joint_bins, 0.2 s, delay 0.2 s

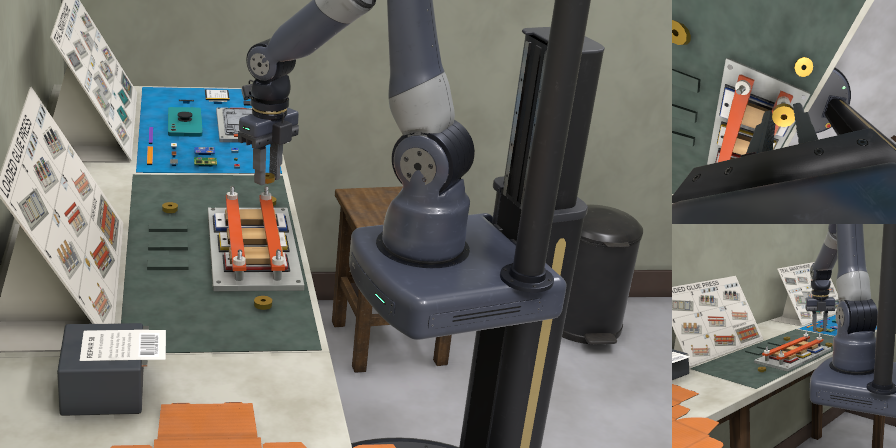R joints 51 22 112 0 47 -168, 264 -257 89, -1 1 -100, -90 -44 0, 28. Torso joints 513. Base. Camera 871 1489 900, -36 -82 -44, -93 36 7

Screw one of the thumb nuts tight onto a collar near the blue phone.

128 131 129 128 124 128 38 128 128 128 128
